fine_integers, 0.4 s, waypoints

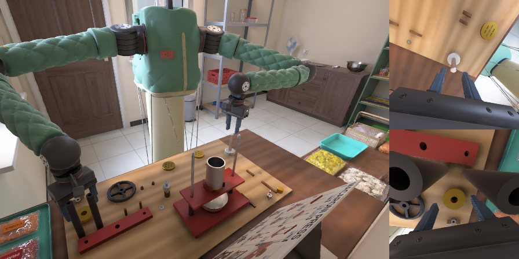R 704 -471 53, 0 0 -100, 57 -82 0, 75. L 550 148 146, 0 0 -100, -91 -42 0, 37. Base. Camera 1212 -307 571, -81 33 -49, 36 93 3
70361,-47134,5349,-29963,-9374,-43,7536,55013,14792,14610,-26426,16954,-12,3742,0,0,0

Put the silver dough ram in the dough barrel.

70341,-47133,5373,-29964,-9373,-44,7536,55095,14848,11088,-26427,16963,7,3742,2,0,-1
